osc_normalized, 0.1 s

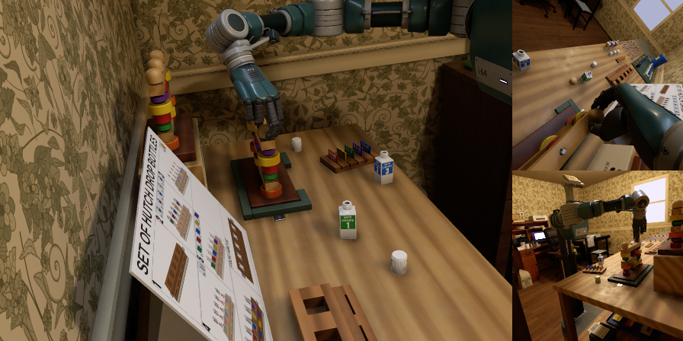R 586 -27 179, 1 0 -100, -38 92 -1, 24, tips 14 26 124, 24 64 126, 6 66 125, -10 40 60, -21 39 54. Base. Camera 712 919 572, -9 -89 -45, -98 15 -10

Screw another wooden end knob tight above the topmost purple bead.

[0.002, -0.003, 0.000, 0.001, 0.000, -0.283, 0.81, 0.000, 0.000, 0.000, 0.000, 0.000, 0.000, 0.000, 0.000, 0.000, 0.000, 0.006, -0.011, 0.000, 0.000, 0.000, 0.000, 0.000, 0.000]
